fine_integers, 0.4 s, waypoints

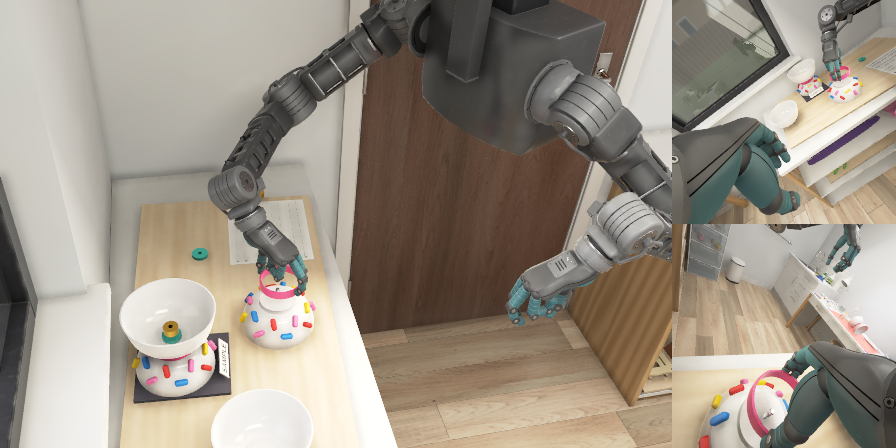R 519 -34 145, 1 1 -100, -35 94 0, 82, tips 15 -1 124, 24 96 125, 6 96 125, -10 43 55. L 309 425 313, 0 0 -100, -91 42 0, 40, tips 15 -19 125, 23 -74 125, 6 -74 125, -10 -40 66. Base. Camera 1119 884 1183, -49 -60 -63, -80 60 4
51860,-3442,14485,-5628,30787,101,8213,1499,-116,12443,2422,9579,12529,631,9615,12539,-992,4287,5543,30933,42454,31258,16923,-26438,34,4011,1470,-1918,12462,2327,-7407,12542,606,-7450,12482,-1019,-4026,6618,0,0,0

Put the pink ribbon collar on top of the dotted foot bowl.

52069,-3708,13113,-5578,30795,124,6719,1566,1205,12542,2298,8812,12626,614,8948,12537,-987,4205,5597,31011,42477,31224,16710,-26561,13,3981,1468,-1948,12393,2381,-7452,12571,605,-7492,12541,-1006,-3966,6650,11,-7,-1
